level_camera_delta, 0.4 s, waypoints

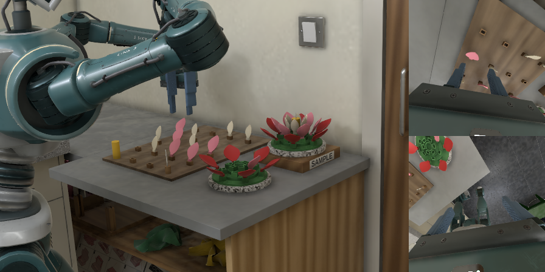R -69 324 1418, 0 100 0, 36 0 -93, 110. L -102 511 2031, 0 100 0, 84 0 -54, 51. Base. Camera 1472, -2 28 96, 100 6 0

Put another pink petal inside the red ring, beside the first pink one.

R500500500 L492511519500525500500 B500500500
